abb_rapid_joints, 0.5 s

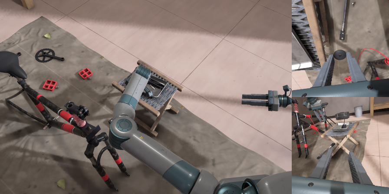R joints 45 47 -57 101 -65 31 -36, 650 -87 356, 33 91 -26, 85 -41 -33, 45. L joints 96 53 -106 77 75 -76 -103, 725 534 361, 22 29 -93, -76 65 2, 34. Torso joints 110. Camera -166 537 1596, 58 -7 -81, -11 -99 1
T_ROB_R: MoveAbsJ [45.2,47.1,-56.6,101.1,-65.2,31.0,-36.2], vmax, fine, tool0;
T_ROB_R: g_MoveTo 44.8;
T_ROB_L: MoveAbsJ [96.5,53.1,-105.8,77.5,75.1,-76.2,-103.1], vmax, fine, tool0;
T_ROB_L: g_MoveTo 34.0;
Set_torso [110.3];

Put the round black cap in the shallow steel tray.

T_ROB_L: MoveAbsJ [93.0,36.3,-102.7,53.2,78.4,-74.5,-114.9], vmax, fine, tool0;
T_ROB_L: g_MoveTo 31.8;
